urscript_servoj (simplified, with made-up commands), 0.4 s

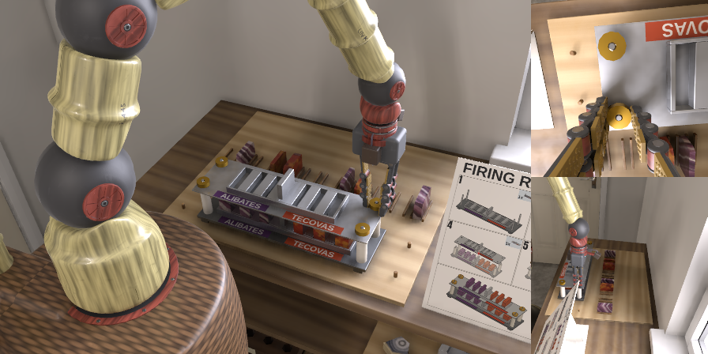R joints 29 22 40 89 -1 28 157, 507 -262 129, 0 -1 -100, 8 100 -1, 27. Torso joints 324. Base. Camera -388 -516 956, 67 38 -63, 44 -90 -8
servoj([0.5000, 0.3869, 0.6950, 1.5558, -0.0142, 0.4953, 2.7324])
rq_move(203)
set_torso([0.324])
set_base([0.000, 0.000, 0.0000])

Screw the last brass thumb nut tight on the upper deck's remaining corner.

servoj([0.5010, 0.3882, 0.6946, 1.5537, -0.0073, 0.5000, 2.9278])
rq_move(184)
set_base([0.000, 0.000, 0.0001])
